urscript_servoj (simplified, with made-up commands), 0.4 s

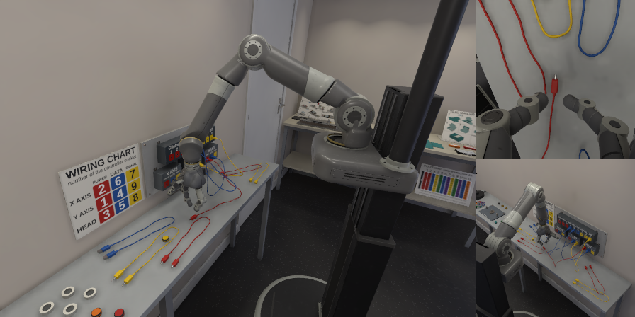R joints 4 59 14 96 -35 33 46, 612 71 895, -1 0 -100, 89 -46 -1, 21, tips 0 -23 176, 30 125 157, 0 21 178, -30 125 157. Torso joints 951. Base. Camera 250 907 1523, 19 -89 -41, -97 -23 6
servoj([0.0632, 1.0354, 0.2473, 1.6704, -0.6044, 0.5803, 0.8082])
rq_move(220)
set_thumb([0.000, -0.023, 0.176])
set_index([0.030, 0.125, 0.157])
set_middle([0.000, 0.021, 0.178])
set_ring([-0.030, 0.125, 0.157])
set_torso([0.951])
set_base([0.000, 0.000, 0.0000])

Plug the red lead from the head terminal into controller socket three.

servoj([0.0533, 1.0629, 0.2306, 1.6709, -0.5975, 0.5301, 0.8387])
rq_move(214)
set_thumb([0.000, -0.025, 0.176])
set_middle([0.000, 0.023, 0.178])
set_base([0.000, 0.000, -0.0001])
